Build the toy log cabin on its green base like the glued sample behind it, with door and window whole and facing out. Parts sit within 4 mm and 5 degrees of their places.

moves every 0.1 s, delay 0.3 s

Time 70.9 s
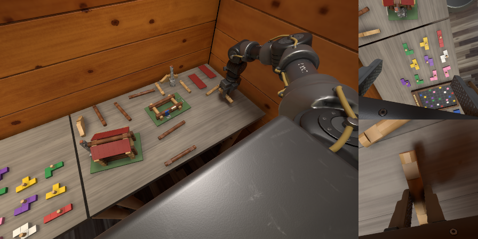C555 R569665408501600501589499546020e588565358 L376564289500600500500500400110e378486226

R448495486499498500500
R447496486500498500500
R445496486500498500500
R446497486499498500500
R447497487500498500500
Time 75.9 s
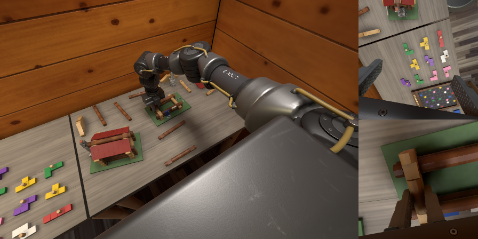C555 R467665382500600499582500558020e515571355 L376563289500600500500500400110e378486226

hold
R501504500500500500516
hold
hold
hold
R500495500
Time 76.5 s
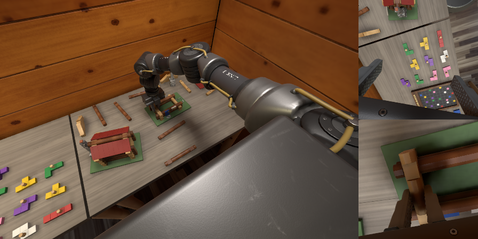C555 R467666382500600500582500558023e515572355 L376563289500600500500500400110e378486226

R500488499
R505480502
R515473508e518477512
R527473515501502500500e528472515
R537480520501507501500e537479515
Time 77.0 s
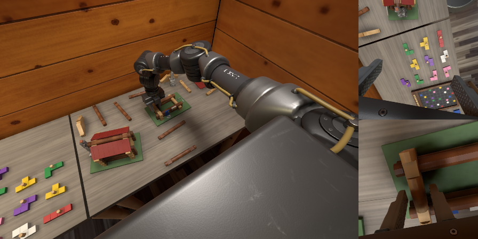C555 R467663382500600500582500558036e515571356 L376563289500600500500500400110e378486226

R544488523501513501500
R546492524502518501500
R545494525503521501500
R545496525503522501500
R545498525503523501500
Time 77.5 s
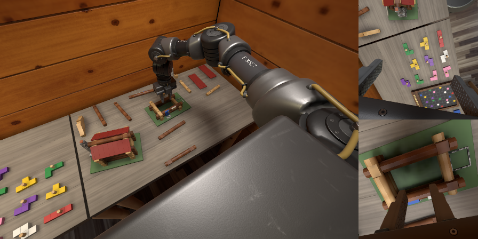C555 R484653392499600502589500546036e531561363 L376564289500600500500500400110e378486226

R545499524503522501500
R547500525503522500500
R546501524503522500500
R545503524504522500500
R546504525504522499500
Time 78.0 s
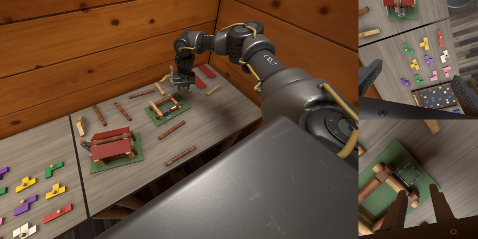C555 R509652405499600508600500507036e552561365 L376564289500600500500500400110e378486226

R546505525503522499500
R545507524503522499500
R545510524503522499500
R543513523503522498500
R538517520503521498500
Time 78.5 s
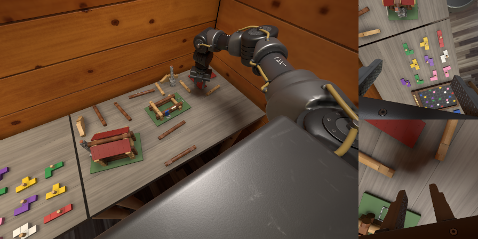C555 R533654418504599513594500466036e563563364 L376564289500600500500500400110e378486226

R531519516503521498500
R522519511503518498500e470520498
R511514506502512498500e471517497
R504507503501506499500
R501503501501502499500
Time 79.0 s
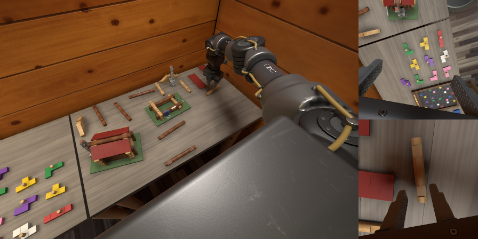C555 R553662428512598514574500432036e558570363 L376564289500600500500500400110e378486226

hold
hold
hold
R500512500
R500522501
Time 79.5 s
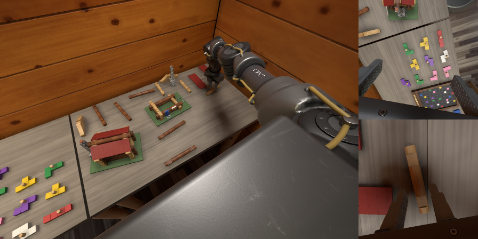C555 R555665430515598515568501426036e550575362 L376563289500600500500500400110e378486226

R498523501
R499518501
R500514500
R501510500
hold
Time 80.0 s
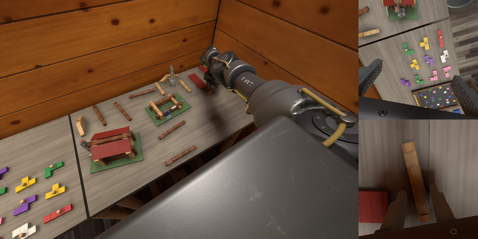C555 R555672430515598515568500426036e545582360 L376563289500600500500500400110e378486226

hold
R500501500
hold
R500501500500500500477
hold
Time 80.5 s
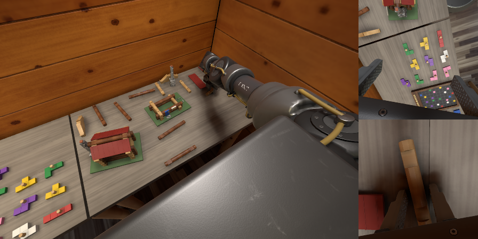C555 R555676430515598515568500426036e544586359 L376563289500600500500500400110e378486226

hold
hold
hold
hold
hold
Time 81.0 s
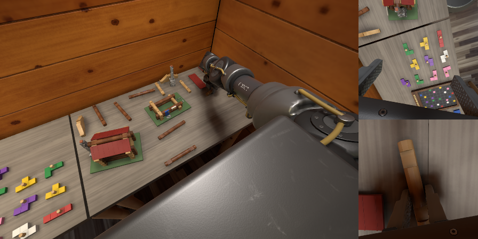C555 R555676430516598514568500426020e544586359 L376563289500600500500500400110e378486226

hold
R500500500
R500494500e506488505
R499488499500499500500e515474510
R488484492499494500500e527461512
R473482485499488500500e531460510
R462481481500480500500
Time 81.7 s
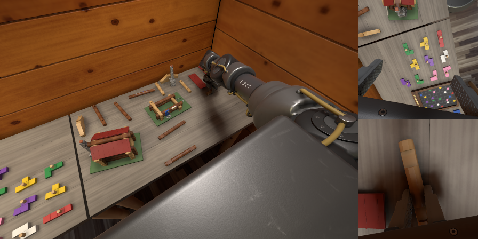C555 R555675430515598515568500427020e545584359 L376563289500600500500500400110e378486226

R459485479500474500500
R457489477499471501500
R457491477499471501500
R457491477499471500500
R458491478500471500500
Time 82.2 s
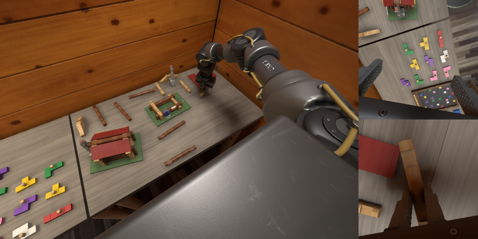C555 R539666422510598519588500452020e558566364 L376563289500600500500500400110e378486226

R457491478500471500500
R457492477499471500500
R458493477499471500500e490495500
R460494478500471500500e491500500
R464495480500472501500
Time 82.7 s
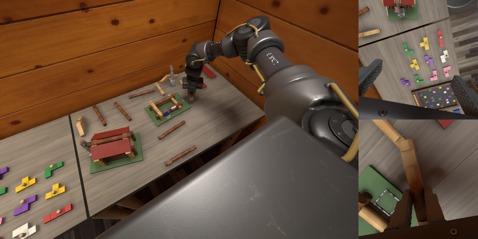C555 R516661410499598521600500504020e558558365 L376563289500600500500500400110e378486226

R471496484500475500500
R480498489500482500500
R486499493500488500500
R494500497
R499499499
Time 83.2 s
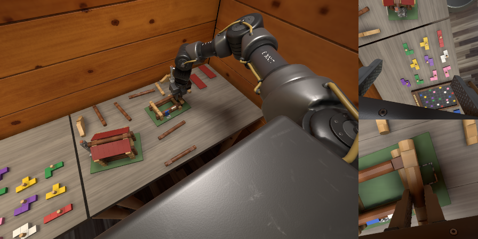C555 R498659400490598518586500552020e552557365 L376564289500600500500500400110e378486226

hold
hold
R500508500500499500500
R499516500
R499515499
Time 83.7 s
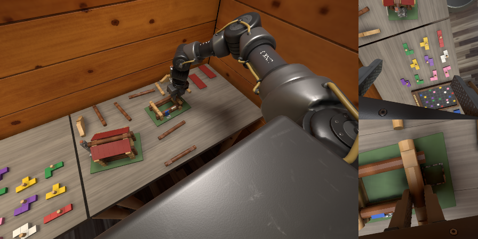C555 R495659398488598517582500557020e550556365 L376564289500600500500500400110e378486226

R500509500
R501505500
R500504500
R500504500
R500503500
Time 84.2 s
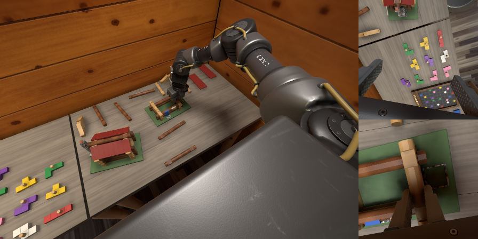C555 R495665398488598517581500558020e549560365 L376564289500600500500500400110e378486226

hold
hold
R500501500500500500516
hold
hold
hold
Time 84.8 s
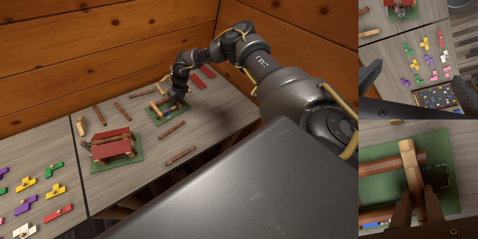C555 R495666398488598517581500558020e548561365 L376564289500600500500500400110e378486226

R500496500
R500490500
R501484494
R502481482
R503482471499504500500
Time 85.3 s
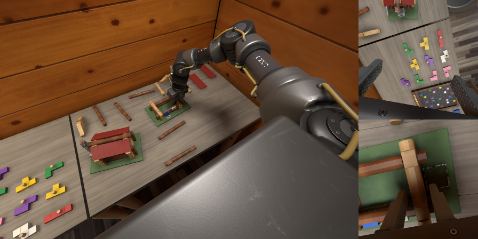C555 R495665398488598517581500558036e548561365 L376564289500600500500500400110e378486226

R505488461499509500500e509489501
R505495456498516499500e504495500 Le501500500
R506498455497523498500e498502500
R506498456496527499500e492503499
R506501454495528499500
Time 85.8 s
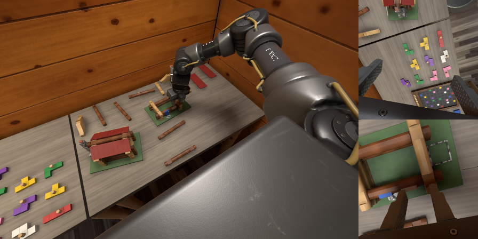C555 R497656385490598518586500550036e554553365 L376563289500600500500500400110e378485226

R506501454495529499500
R506501453496529499500
R505502454496529500500
R505503455496529500500e486508499
R505503454496529501500e486507499
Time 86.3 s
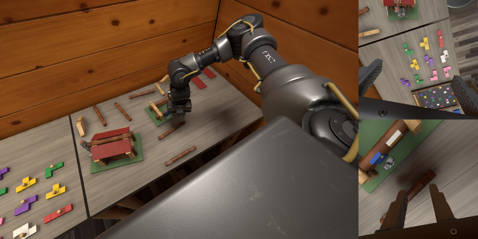C555 R500657361499599513600500503036e551557365 L376564289500600500500500400110e378486226

R505504454496529501500
R504506455496529501500
R504507455496529502500
R504509459497529502500
R503511467497527502500
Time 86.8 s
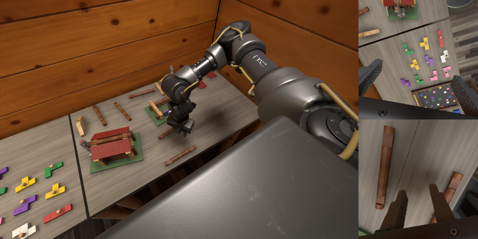C555 R502658336503600506588501452036e544561365 L376563289500600500500500400110e378486226

R502512475497523502500
R501510485498516502500
R501506493499509501500
hold
hold
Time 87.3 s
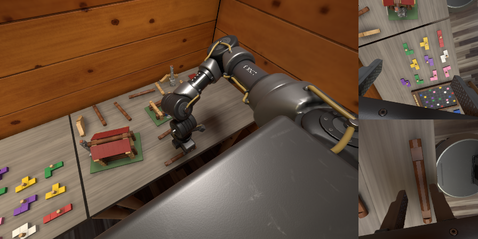C555 R504663319500600500557500418036e539570362 L376563289500600500500500400110e378486226

hold
R500511501
R501522502501499500500e501514496
R502524501
R500518500
R500514499
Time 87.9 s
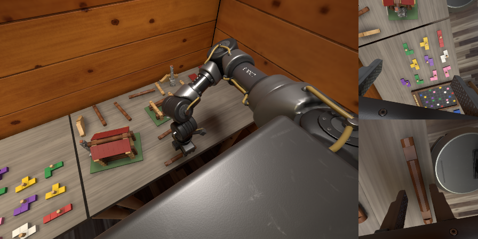C555 R504666318500600500552500415036e539574362 L376563289500600500500500400110e378486226

R500509500
R500504500
hold
R500500500
hold
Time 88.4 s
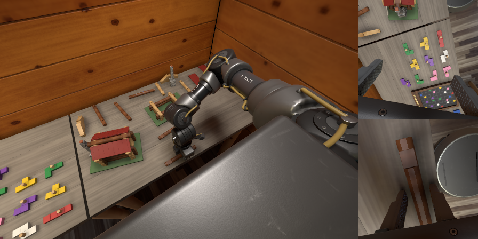C555 R504676318500600500553500415036e540580360 L376564289500600500500500400110e378486226

R500500500500500500477
hold
hold
hold
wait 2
R500499500
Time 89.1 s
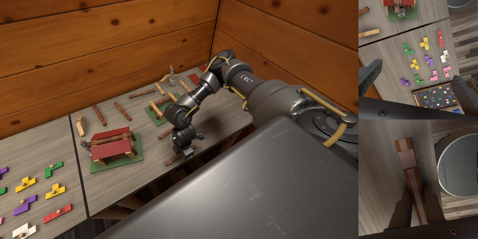C555 R504676318500600500553500415020e540581360 L376563289500600500500500400110e378486226

R500492500
R499484502
R496475513
R491469526
R487472539500499499500
R485480547
R483487550500499500500e508479504
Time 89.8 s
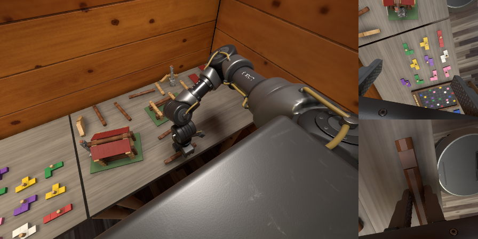C555 R504670320500600501553501415020e541575362 L376563289500600500500500400110e378486226

R482490551e505482503
R483491552500499500500e501485502
R482492553
R482495553500499500500
R482496553
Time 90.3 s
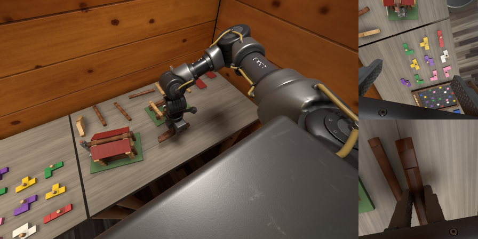C555 R495660344501600500554500416020e545563364 L376564289500600500500500400110e378486226

R482497553501499500500
R483497552
R482498552501499500500
R483499550
R484500544501499500500
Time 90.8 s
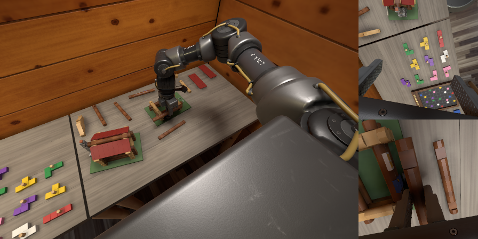C555 R486657372501600499556499417020e538559364 L376563289500600500500500400110e378486226

R488501536
R492501525
R495500515
R497499507
hold
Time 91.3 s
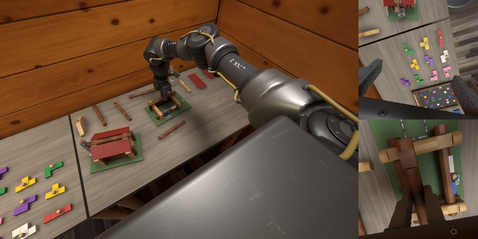C555 R478656397501600499557499418020e519562358 L376563289500600500500500400110e378486226

hold
hold
hold
R501509500500499501500
R502517500
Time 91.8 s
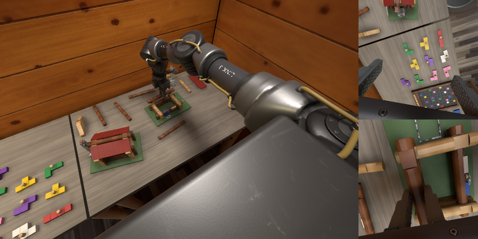C555 R476656401501600500557500418020e511564355 L376563289500600500500500400110e378486226

R502515500
R500509500
R500505500
R499504499
R500503499
